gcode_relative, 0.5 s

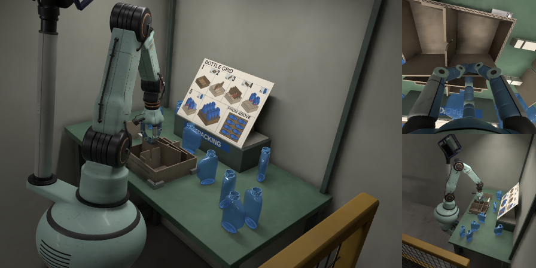R 338 79 108, 3 -3 -100, 65 76 0, 0, tips 0 -7 145, 5 2 145, -9 5 145. Base. Camera -808 -664 805, 82 38 -43, 46 -88 10

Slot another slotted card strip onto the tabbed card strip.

G91 G1 X3.3 Y-0.2 Z-14.6 A0.0 B0.1 C-3.8 S11.0
